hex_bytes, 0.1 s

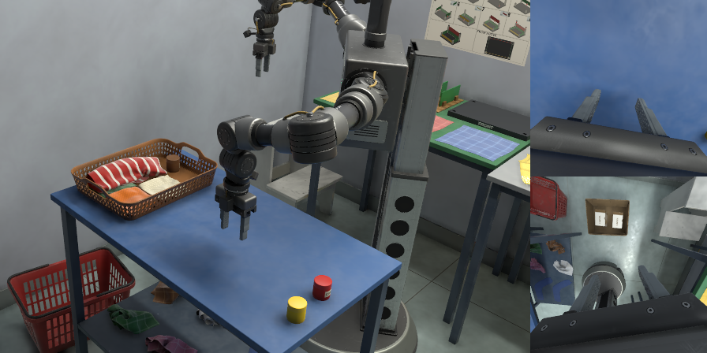R 39 735 2293, 0 100 0, 39 0 92, 68. L -25 881 1357, 0 100 0, 73 0 -69, 62. Base. Camera 947, 3 47 88, 100 -7 0

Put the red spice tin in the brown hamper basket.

80080080080080080062E7EC8CF8068008008006FD800800800
